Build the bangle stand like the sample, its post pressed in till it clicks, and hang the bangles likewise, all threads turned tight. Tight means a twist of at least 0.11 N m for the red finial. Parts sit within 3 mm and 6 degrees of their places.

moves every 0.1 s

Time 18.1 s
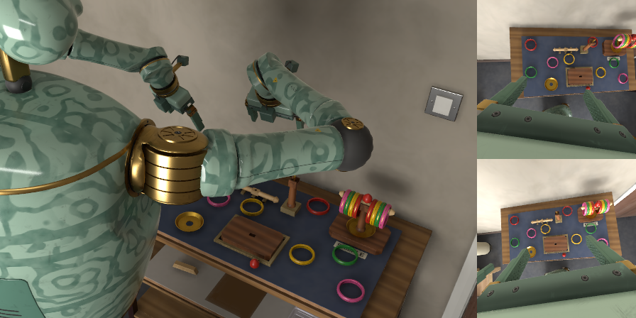C537 R533692537518588544592500461110e556641448 L475708562530591529570500428110e394632524

Re501511501 Le497507501
Re501512501 Le497508501
Re501512501 Le497508501
R499500499e500513502 Le497509501
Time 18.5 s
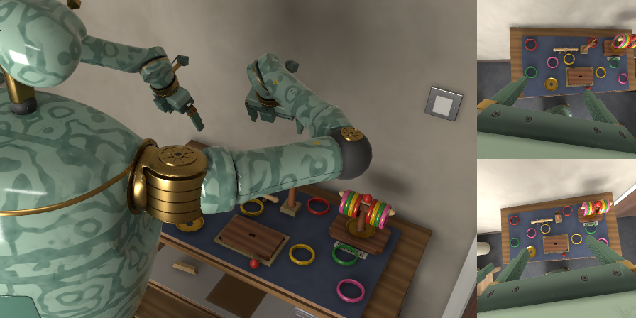C537 R533692537518588544592500461110e556646448 L475708563530591529570500429110e393635525

Re500511502 Le498508500
Re500511502 Le498508500
Re500510502 Le498508500
Re500508502 L500500499e498506500
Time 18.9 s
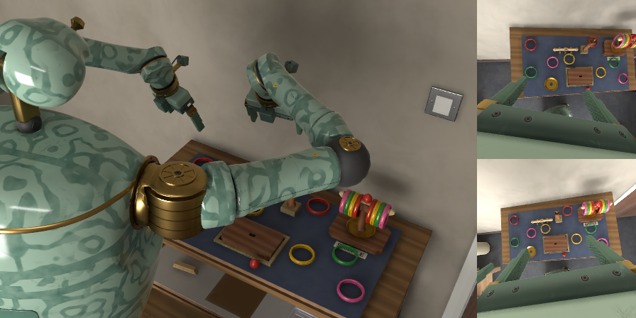C537 R533692537519588544592500461110e557651449 L475708563530591529570500429110e392639525

Re500507502 Le499505500
hold
Re500504501 Le500503500
hold
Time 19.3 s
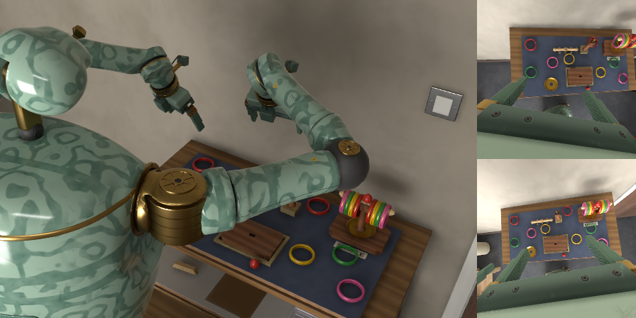C537 R533692537519588544592500461110e557653449 L475709562530591529570500429110e392640525

hold
R500500500
hold
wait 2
R499501499 L500501500
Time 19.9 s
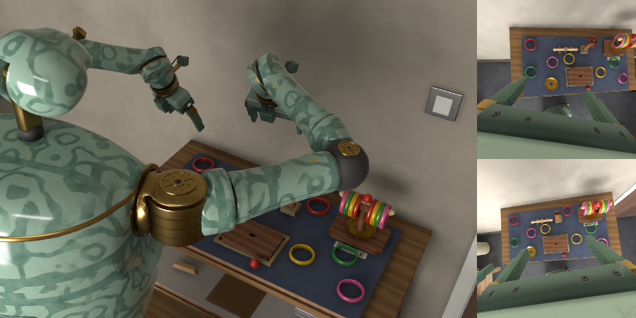C537 R533692537519588544592500461110e557653449 L475708563530591529570500429110e392640525

R499504499e500505501 L500504500e500506501
R500508500e500511501 L500508499e499511501
R500512500e500515501 L499513499e499514501
R500516500e500518501 L499516500e500518502
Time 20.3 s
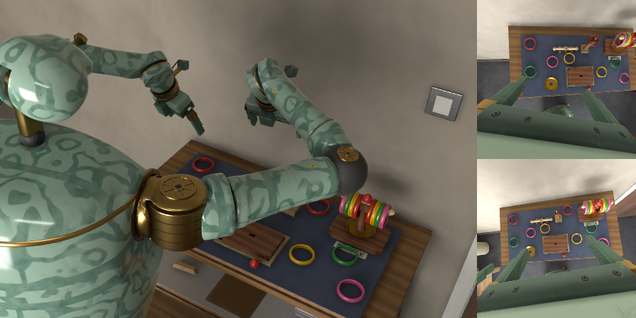C537 R533695537519588543592500461110e557657450 L475712562530591529570500429110e391644525

R500519500e500520501 L500519500e499520502
R500523499e500522501 L500523500e500522502
R500522499e501522501 L500523499e500521502
R500523499499500500500e501522501 L500522500e500522502
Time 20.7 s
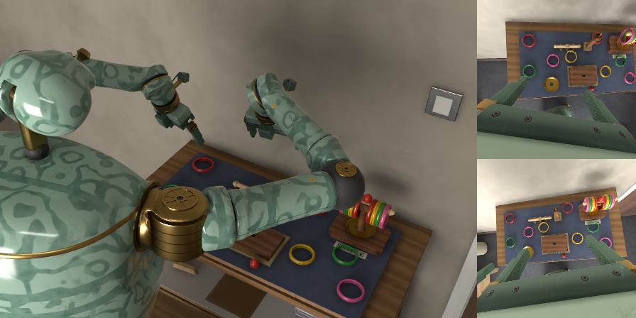C537 R533705537519588544592500461110e557666450 L475722562530591529570500429110e391653526

R499523500e501523502 L499522500e499523502
R499522500e501524501 L499523499e499524503
R499521500e501523501 L500522499e499522503
R500520499e501521501 L500520499e501520502
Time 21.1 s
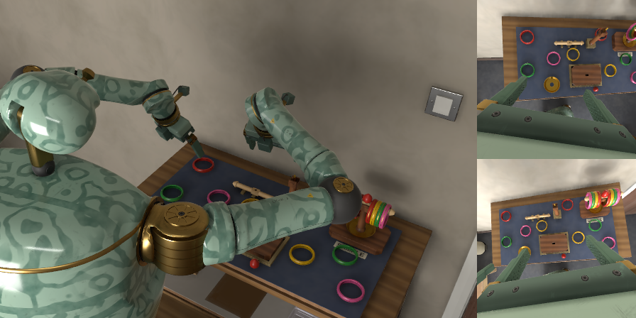C537 R533715537519589543592500461110e557676450 L475731563530591529570500429110e391663527

R500520499e502522501 L500519500e500520503
R500521500e502524501 L500521500e499523503
R500522500e502524501 L500522500e499524504
R500523500e502524501 L500523500e499523504
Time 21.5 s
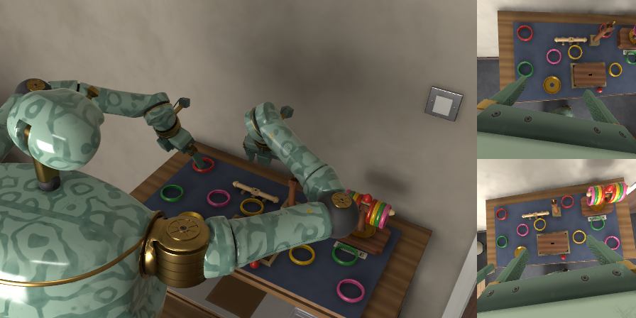C537 R533724537519589543592500461110e558686451 L475741563530591529570500429110e391673528

R499523500e502524501 L499523500e499523504
R499521500e502523502 L499521500e499521504
R500521499e502523501 L500521499e499522504
R500519499e502521501 L500519499e499520504
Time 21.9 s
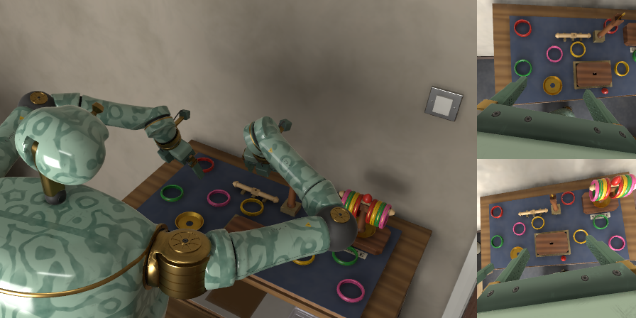C537 R533734537519588543592500461110e559696451 L475750563530591530570500429110e390682530

R500518500e502520501 L500518499e499519504
R499518500e502520502 L499519500e500519504
R499519499e502520502 L500519500e500519504
R500519500e502520501 L500519500e500519505
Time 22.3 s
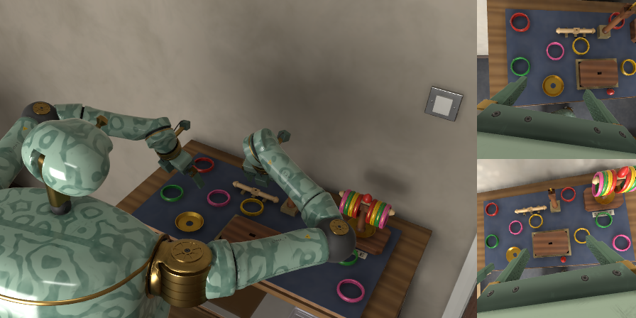C537 R533742537519588543592500461110e560705452 L475759563530591529570500429110e390690532

R500518500e502519502 L500518499e499519505
R500519499e502521502 L500519499499500500500e499520505
R500519499e502521502 L500518499e499520505
R500519500e502520502 L500518500e499519505
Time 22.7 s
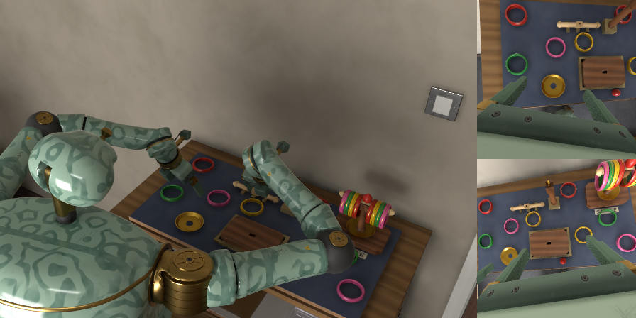C537 R533750537519589543592500461110e560714453 L475767563530591529570499429110e389699534

R500517500e502519502 L499518500e499518505
R499517499e502518502 L499518500e499518505
R499516499e502517502 L500515500e499516505
R500516500e503518502 L500516499e499517506
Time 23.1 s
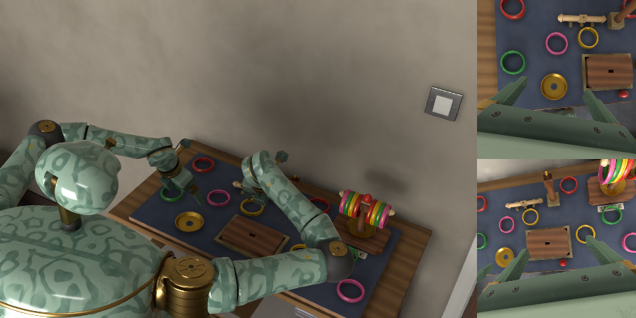C537 R533758537519588543592500460110e561722453 L475774563530591529570499429110e389706537

R500519500e503522503 L500519499e499520507
R499521499e503524503 L500521499e499523508
R500519499e503524503 L500519500e498522508
R500515499e503522503 L499515499501500500500e498520508
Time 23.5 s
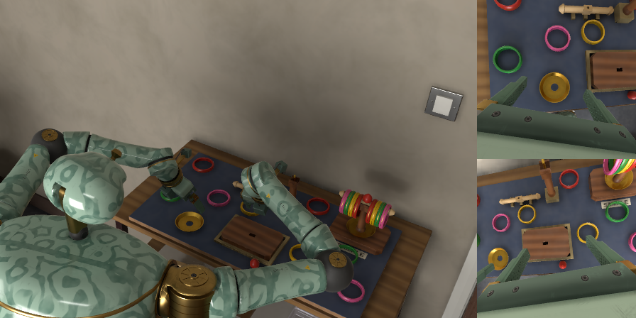C537 R533766537519588543592500461110e563732454 L475783563530591529570499429110e388715540

R500511499e502517503 L499511499e498515506
R499507499e501510501 L500507499e499510504
R499503499e501505500 L500503499e500506502
hold
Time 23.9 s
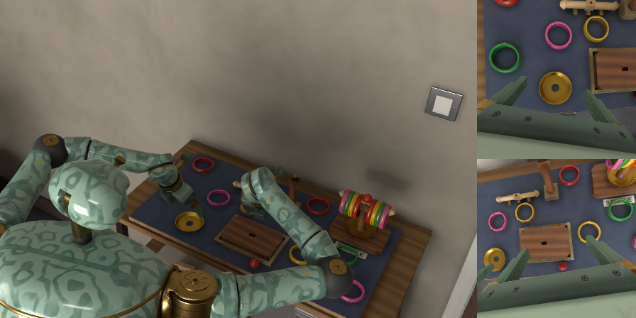C537 R533769537519588543592500461110e564737455 L475786563530591530570500429110e388720542

R500500500500500500500
hold
hold
R499501499 L500502499
L500508499
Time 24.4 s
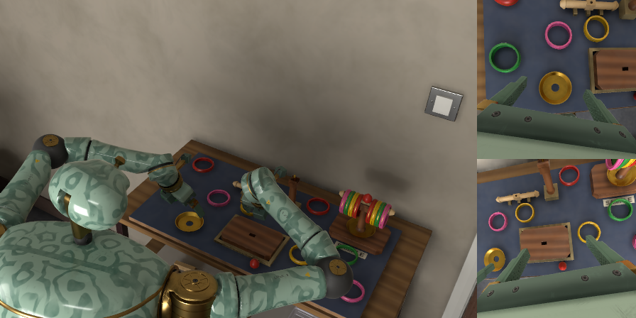C537 R533769537519588543592500461110e564737455 L475786562530591530570500429110e388720542

L501515498
L501522498
L501526498
L500525498
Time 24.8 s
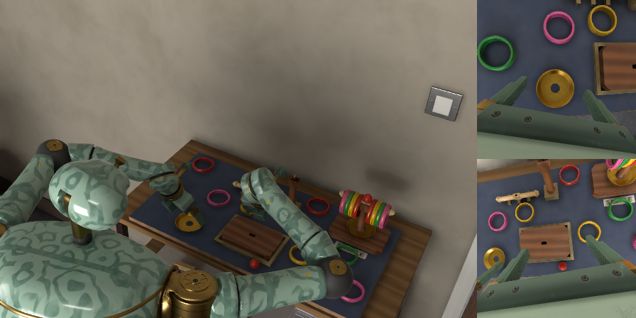C537 R533770537519588543592500461110e564737455 L476795562530591529570500429110e389726542

L500521499
L500515499
L500511499
L500506500
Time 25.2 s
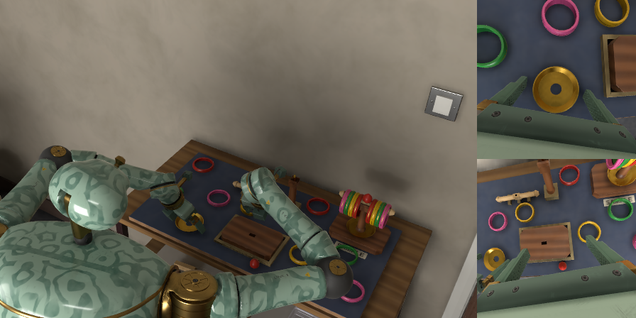C537 R533770537519588543592500461110e564737455 L476802561530591529570500429110e390730542

hold
hold
L499499499500500500474
hold
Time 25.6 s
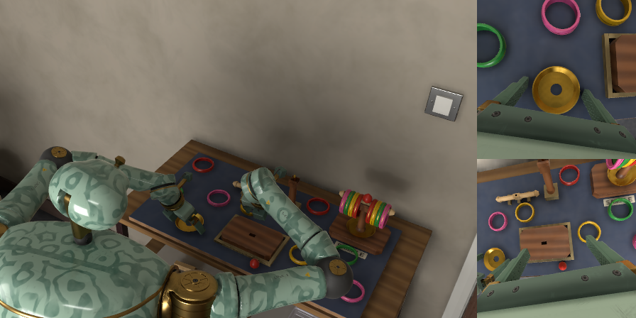C537 R533770537519588543592500461110e564737455 L476803562530591529570500429089e390730542

hold
hold
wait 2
L500490499
L500480496500501500500
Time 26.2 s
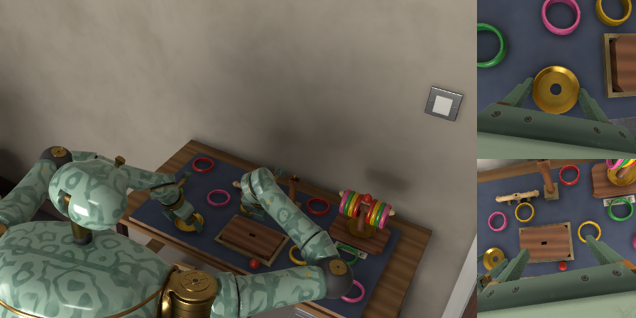C537 R533770537519588543592500461110e564737455 L476802561530591529570500429087e390730542

L498474483500504500500
L496473469500508500500
L495478459500511500500
L495485454500513500500
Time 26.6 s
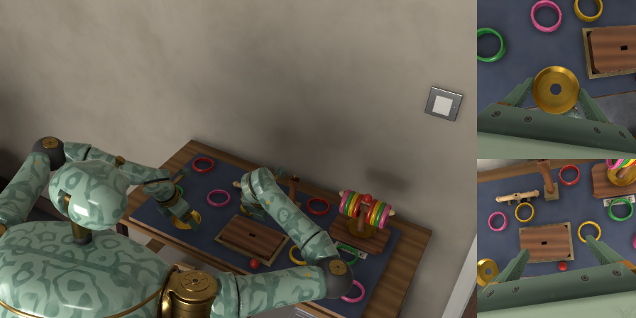C537 R533770537519588543592500461110e564737455 L474791550533590526562500422087e386722542

L495489458500512500500
L495491465500510501500
L496494474499507501500
L498496483499505500500
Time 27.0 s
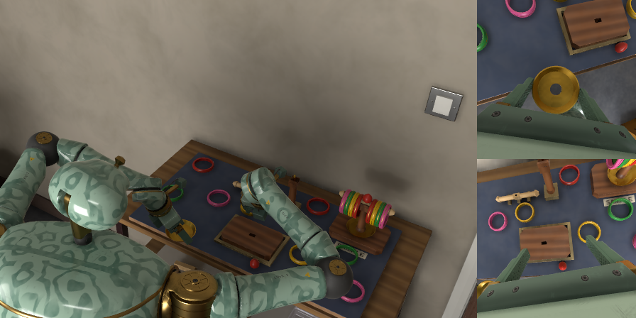C537 R533770537519588543592500461110e564737455 L472787535536591521550500413087e384718542

L499498491
hold
hold
hold
B501500499
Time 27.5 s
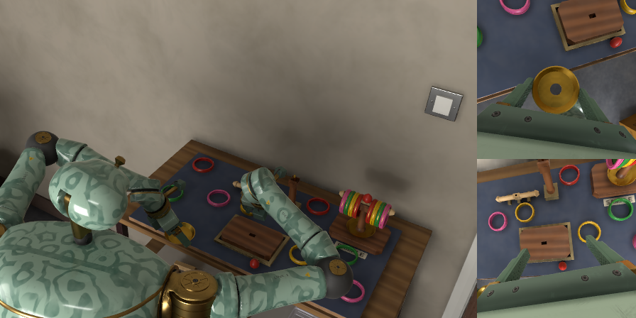C537 R533770537519588543592500461110e564737455 L471787533537591520548500412087e384718542

B503499497
B507497493
B510495489
B514493486
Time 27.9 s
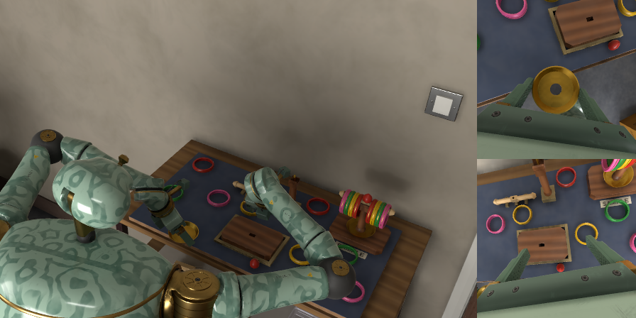C537 R537770537519588543591500459110e566737455 L475787535537591519546500411087e387718545

B517492483
B519491481
B521490478
B523489477
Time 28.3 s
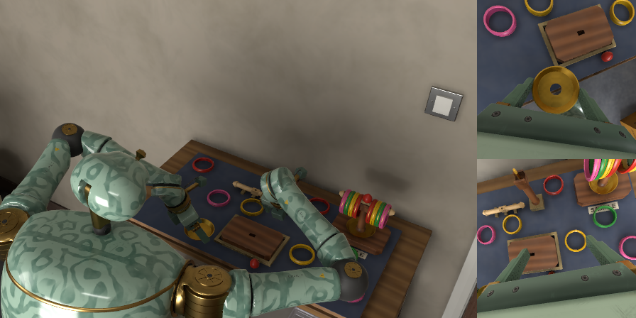C537 R549770537522588541589500454110e573737453 L487787538538591517541500409087e400718553

B524488475
B524488475
B524489475
B524489476
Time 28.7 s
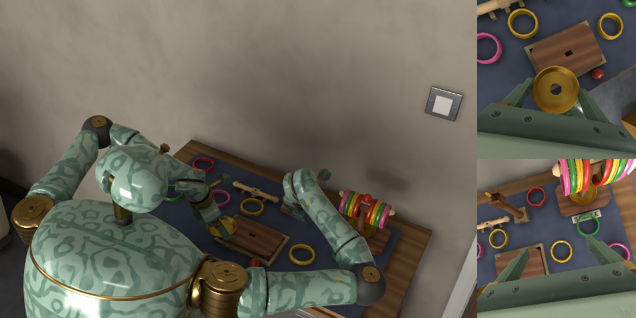C537 R564770536525588540585500447110e582737451 L503787542539591514535500406087e417718563

B523489476
B521490478
B519491481
B517492483
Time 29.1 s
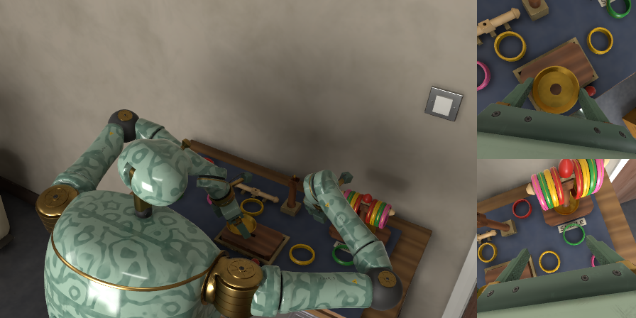C537 R578770535527588538581500442110e590737448 L517787544540591512528500404087e433718571

B514493486
B511495489
B507497493
hold
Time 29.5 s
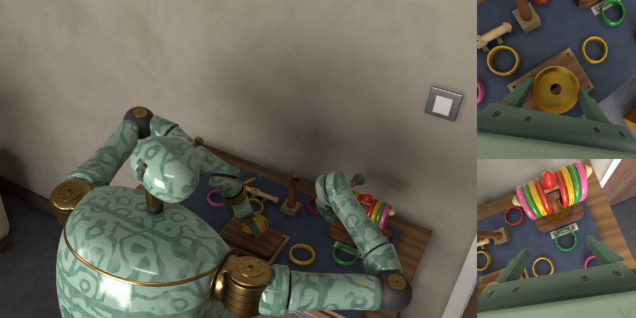C537 R585770533528588537579500439110e594737446 L524787545541591510525500403087e441718575

hold
R493497507498493499460 L499500499
R488495517495484499460 L500501500
R482494527492475498460 L500502501
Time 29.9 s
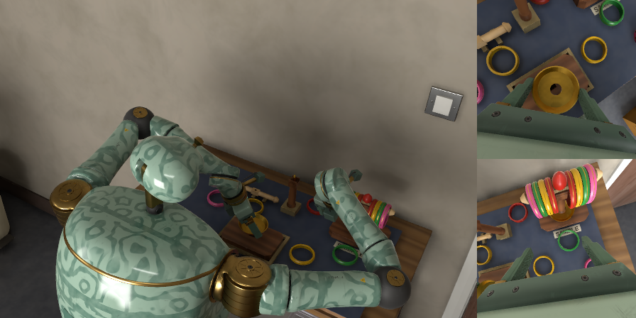C537 R583769537525590537585497448080e594736450 L524787545541591510525500403087e441719575

R477492533490468498476 L499502500
R474491534489465498500 L499503500
R474491534489463497500 L500503500
R476491533489463497500 L500503500
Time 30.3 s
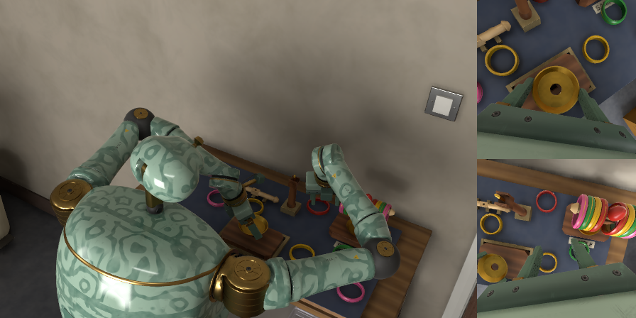C537 R574766550512594531599490490056e590731468 L524789545541591510525500403087e442720575

R476491532489463497500 L500503500
R476491532489463497500 L499503500
R477491532489463498500 L499502500
R477490533489463498500 L499502500
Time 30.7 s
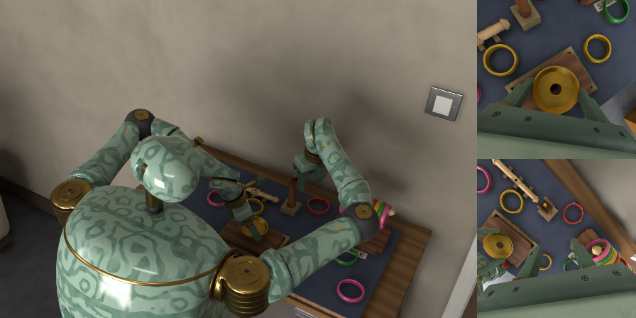C537 R563763566501599516585491551056e580722488 L524790545541591510525500403087e442720575

R478491533490465497500
R481497529492470497500 L500501500
R485505523494476498500 L500501499
R491510513496486499500 L500501499
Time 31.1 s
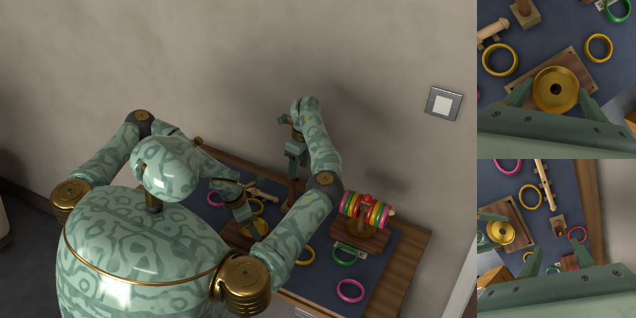C537 R555762579500600501554499584056e561716506 L524791545541591510525500403087e442721575

R497512505499494499500
R500508501
hold
hold
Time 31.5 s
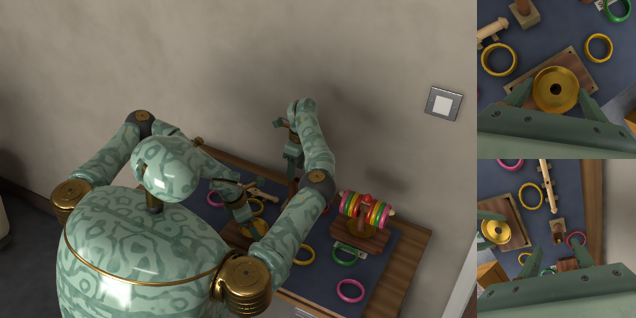C537 R555765580500600500550500587056e559717508 L524792545541591510525500403087e442721575

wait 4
R500499499
hold
hold
R500499499
hold
hold
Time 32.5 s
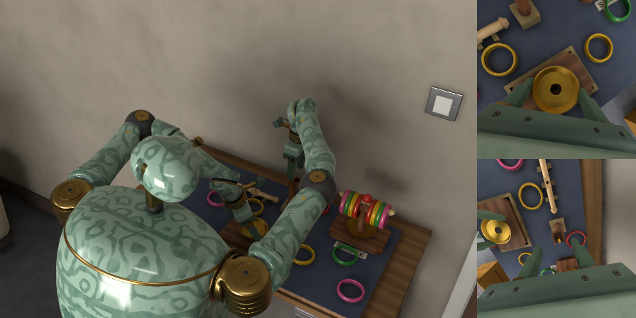C537 R555765580500600500550500587056e559717508 L524792545541591510525500403087e442721575

L499506500501500499500
L498513500
L498514500
L499510500
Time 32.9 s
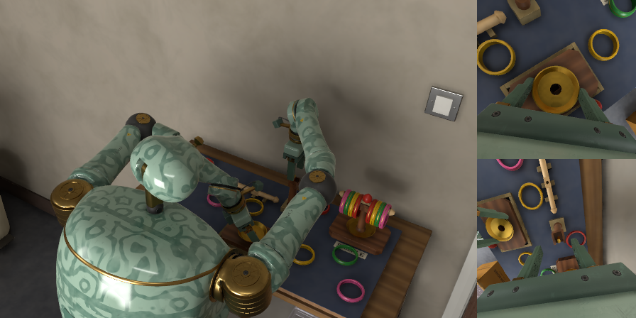C537 R555765580500600500550500587056e559717508 L524796546542590511525500403087e442724576

L500505499
hold
hold
hold
L499500500500500500515
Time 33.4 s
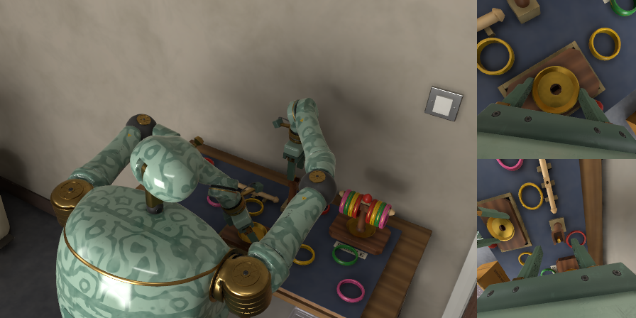C537 R555765580500600500550500587056e559717508 L524797546542590511525500403087e442725576

hold
hold
hold
R500504501 L500496499
R500514504 L500490499
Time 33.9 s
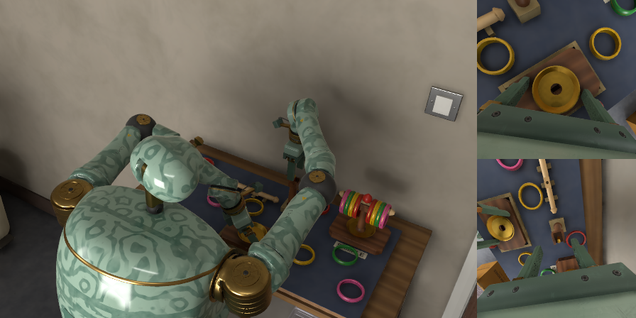C537 R555766580500600500550500587056e559718508 L524797546542590511525500403102e442725576

R500522504 L500485500
R500526502 L500483500
R500525500 L500484499
R500520500 L500487499
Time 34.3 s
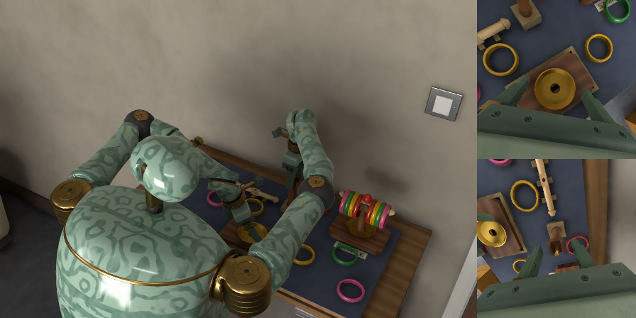C537 R555776581500600500550500587056e559724509 L524790546542590511525500403102e441721576

R500512500500499500500 L500492499
hold
R499500499500500500500
R499499499500500500460
